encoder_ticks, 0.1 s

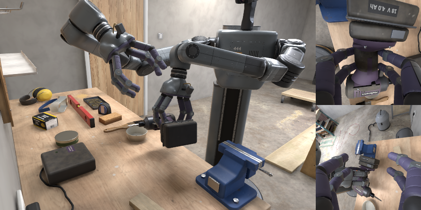R joints 69 52 -29 52 -78 109 -132, 700 -392 356, 14 73 -66, 76 -51 -40, 99, tips 22 -59 175, 22 59 176, -22 60 175, -22 -60 176. L joints 81 -17 -71 56 -125 91 14, 595 -324 156, 30 -8 -95, 55 -80 24, 50, tips 22 30 176, 22 -40 176, -22 -36 176, -22 34 176. Torso joints 658. Camera 1330 -251 518, -92 -15 -36, -17 98 2
2837,2637,1717,2638,1155,3286,542,99,22,-59,175,22,59,176,-22,60,175,-22,-60,176,2967,1856,1239,2683,628,3087,2202,50,22,30,176,22,-40,176,-22,-36,176,-22,34,176,658

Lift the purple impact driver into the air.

2836,2636,1718,2648,1157,3283,551,99,22,-59,175,22,59,176,-22,60,175,-22,-59,176,2984,1900,1218,2756,617,3071,2141,36,22,-6,160,22,10,155,-22,14,153,-22,-14,153,659
